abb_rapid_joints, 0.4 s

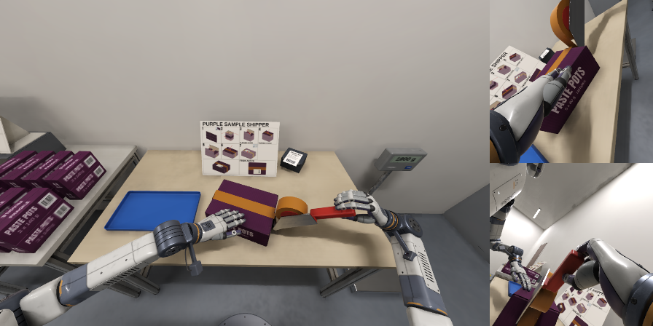R joints -2 27 21 86 140 -96 -81, 406 -295 232, 19 95 -24, 8 23 97, 19, tips 16 28 125, 20 63 124, 4 62 124, -13 61 122, -28 63 109. L joints 15 49 -52 126 33 -46 10, 387 82 73, 11 -14 -98, -60 78 -18, 30, tips 55 -104 74, 27 -144 97, 4 -154 102, -18 -144 98, -40 -123 85. Torso joints 751. Base. Head 0 43. Camera 131 -1 689, 73 0 -68, 0 -100 0
T_ROB_R: MoveAbsJ [-1.8,27.3,20.9,85.9,139.8,-95.7,-80.9], vmax, fine, tool0;
T_ROB_R: g_MoveTo 19.5;
T_ROB_R: Set_thumb [15.7,28.3,124.9];
T_ROB_R: Set_index [19.9,63.2,123.8];
T_ROB_R: Set_middle [3.9,62.4,124.0];
T_ROB_R: Set_ring [-12.6,60.8,121.7];
T_ROB_R: Set_little [-27.9,62.8,109.2];
T_ROB_L: MoveAbsJ [15.1,48.8,-52.1,126.2,32.8,-45.9,10.5], vmax, fine, tool0;
T_ROB_L: g_MoveTo 30.1;
T_ROB_L: Set_thumb [55.2,-103.5,74.3];
T_ROB_L: Set_index [26.9,-143.6,96.7];
T_ROB_L: Set_middle [4.4,-153.7,101.6];
T_ROB_L: Set_ring [-17.6,-144.3,98.2];
T_ROB_L: Set_little [-39.9,-122.6,85.2];
Set_torso [751.4];
Set_base [0.0,0.0,0.0];
Set_head [0.0,42.9];

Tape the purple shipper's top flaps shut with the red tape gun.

T_ROB_R: MoveAbsJ [-1.3,31.1,19.0,97.9,134.6,-85.4,-71.9], vmax, fine, tool0;
T_ROB_R: g_MoveTo 4.4;
T_ROB_R: Set_thumb [18.6,64.6,110.6];
T_ROB_R: Set_index [19.9,46.5,118.1];
T_ROB_R: Set_middle [3.9,54.3,120.0];
T_ROB_R: Set_ring [-12.6,61.2,121.7];
T_ROB_L: MoveAbsJ [16.9,47.6,-53.4,124.8,34.5,-50.3,10.2], vmax, fine, tool0;
T_ROB_L: g_MoveTo 15.1;
T_ROB_L: Set_thumb [56.1,-103.5,73.6];
T_ROB_L: Set_index [26.4,-142.9,96.4];
T_ROB_L: Set_middle [6.3,-129.3,121.0];
T_ROB_L: Set_ring [-17.7,-145.5,97.2];
T_ROB_L: Set_little [-39.7,-122.2,85.6];
Set_torso [750.5];
Set_base [0.0,0.1,0.0];
Set_head [0.1,42.9];
